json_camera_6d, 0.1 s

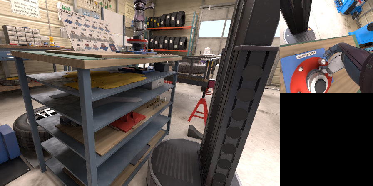R 6 -368 798, -6 77 64, 3 64 -77, 31, tips 13 18 105, 20 61 105, 5 61 105, -8 33 56, -18 32 50. Base. Camera 891, 5 -95 -30
{"arm": {"position": [0.006, -0.368, 0.798], "rotation": [0.998, 0.029, 0.062, 0.030, 0.637, -0.770], "gripper": 0.031, "thumb": [0.013, 0.018, 0.105], "index": [0.020, 0.061, 0.105], "middle": [0.005, 0.061, 0.105], "ring": [-0.008, 0.033, 0.056], "little": [-0.018, 0.032, 0.050]}, "base": [0.000, 0.000, 0.000]}

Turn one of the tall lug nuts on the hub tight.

{"arm": {"position": [0.006, -0.355, 0.802], "rotation": [0.997, 0.031, 0.063, 0.029, 0.637, -0.771], "gripper": 0.030, "thumb": [0.013, 0.018, 0.105], "index": [0.020, 0.061, 0.105], "middle": [0.005, 0.060, 0.105], "ring": [-0.008, 0.033, 0.056], "little": [-0.017, 0.033, 0.049]}, "base": [0.000, 0.000, 0.000]}
